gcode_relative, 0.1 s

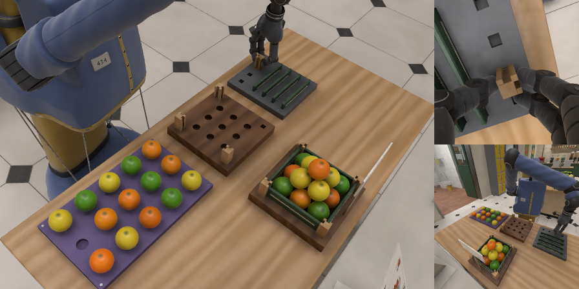R 554 329 48, -6 1 -100, -83 55 5, 19, tips 0 -21 177, 15 21 178, -15 20 178. Base. Camera 914 -778 945, -26 58 -77, 87 49 8

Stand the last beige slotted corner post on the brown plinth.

G91 G1 X0.0 Y0.0 Z0.0 A0.0 B0.0 C0.0 S3.5
M100 (thumb) 0.0 3.8 -1.6
M100 (index) 0.0 -2.6 -1.0
M100 (middle) 0.0 -2.7 -1.1
